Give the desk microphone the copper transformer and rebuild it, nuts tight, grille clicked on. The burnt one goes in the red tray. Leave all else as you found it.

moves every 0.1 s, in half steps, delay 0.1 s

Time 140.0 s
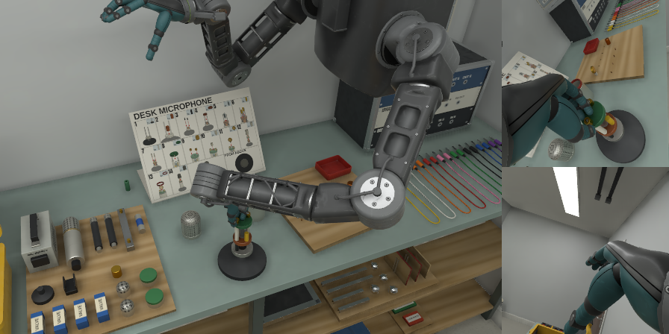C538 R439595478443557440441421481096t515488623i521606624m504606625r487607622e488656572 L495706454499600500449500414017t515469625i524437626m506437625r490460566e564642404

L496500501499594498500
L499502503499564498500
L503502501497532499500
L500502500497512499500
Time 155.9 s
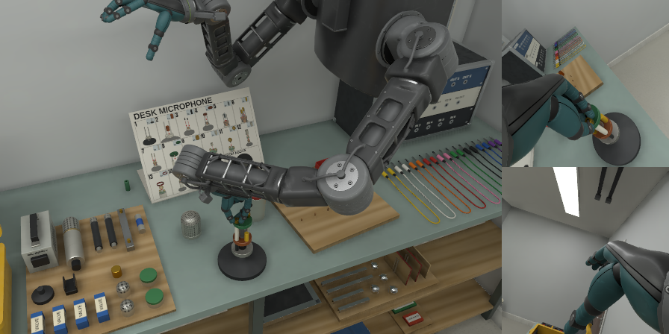C538 R439595478443557440441422481096t515488623i521606624m504606625r487607622e488656572 L495706454500600500409500458005t515465625i524445626m506445625r490460566e549640412

L500502500500466500500r500500497
L499502498500426500500r500500497
L499500498500398500500
L499500498500392500500t502490497m499504498r500500497e582510458
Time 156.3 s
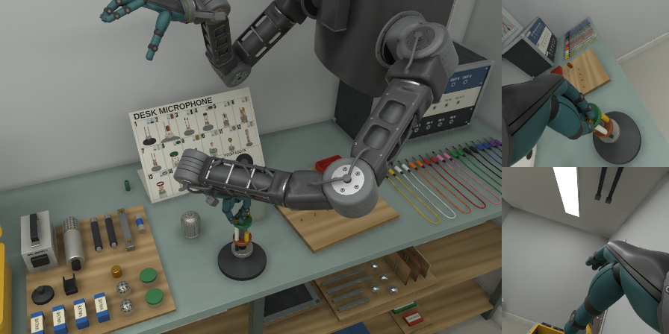C538 R439595478443557440441422481096t515488623i521606624m504606625r487607622e488656572 L495706454500600499422500438003t514463624i525446626m507445625r490460562e553641410

L499500498503390501500t503489497i498507498m499505498r500500497
L501500497503390501500t503488496i498508497m499506497
L502500499501390502500i497508497r500499498
L502502499500390500500t504489497
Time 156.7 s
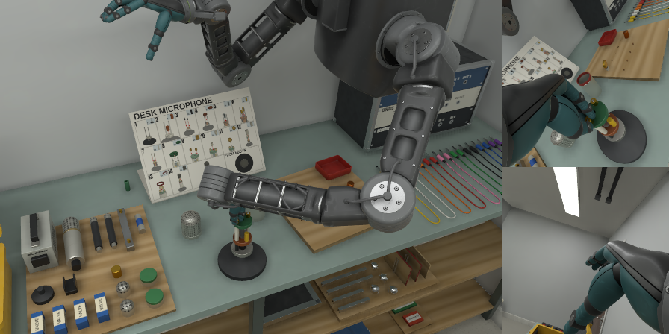C538 R439595478443557440441422481096t515488623i521606624m504606625r487607622e488656572 L495706453501600500496500400001t513462624i525447626m506445625r490460558e575643401

L500502500500390500500m500505498r500499499
L501500502501392502500e586516501
L501500502501394502500r500499499e592554538
L501502502501394502500e584570562
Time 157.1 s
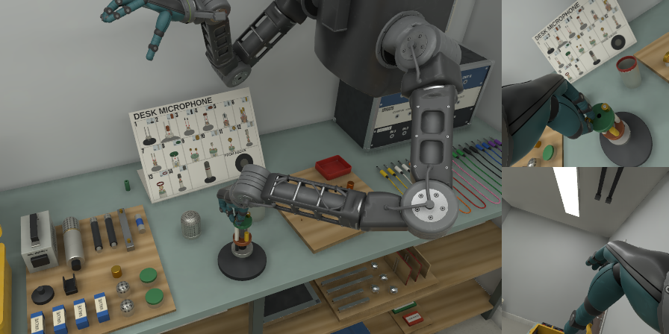C538 R439595478443557440441422481096t515488623i521606624m504606625r487607622e488656572 L495706453501600499559499419001t513462624i524446626m506446625r490459557e588644399

L500502500500392500500
L500500500498390501500t505488496i498508497r499499499e547570583
L500500500498390501500
L500500500498390501500
